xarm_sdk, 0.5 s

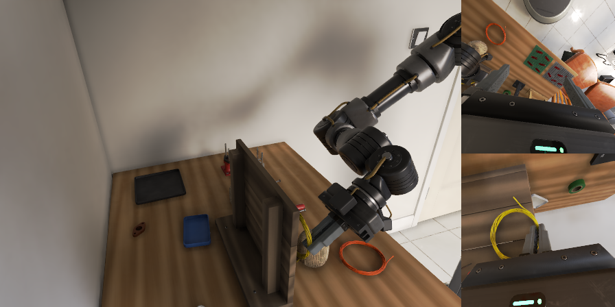R 656 -280 174, 77 -28 -57, 34 94 -1, 5. L 457 -12 378, 0 0 -100, 0 100 0, 110. Base. Camera 1033 -63 597, -58 -67 -47, -74 67 -5
right.set_servo_cartesian([656.1, -280.4, 174.1, -179.4, 55.1, 160.7])
right.set_gripper_position(40)
left.set_servo_cartesian([457.0, -12.3, 377.7, 180.0, -0.1, 180.0])
left.set_gripper_position(850)
base.move(0.0, 0.0, 0.0)

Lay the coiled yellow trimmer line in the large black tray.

right.set_servo_cartesian([654.5, -279.5, 182.1, -179.6, 54.6, 161.0])
right.set_gripper_position(2)
left.set_servo_cartesian([456.9, -12.6, 377.8, 180.0, 0.0, 180.0])
